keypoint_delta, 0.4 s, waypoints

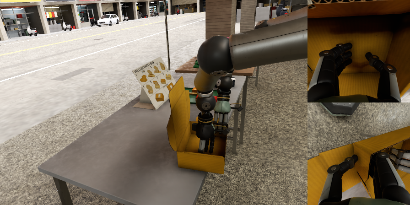R 276 578 936, -18 89 -41, -36 -45 -82, 0, tips 0 -10 144, 23 7 146, 0 5 146, -23 4 146. L 165 589 790, -3 100 -1, -45 -3 -89, 33, tips 0 26 145, 23 -24 147, 0 -25 147, -23 -25 147. Base. Camera 614, -4 39 92, 100 9 0

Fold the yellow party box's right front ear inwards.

R500500500500500500500500500t500519490i500488495m500486493r500489495 L495501492499499491500500512t500505500i500495500m500496500r500496500
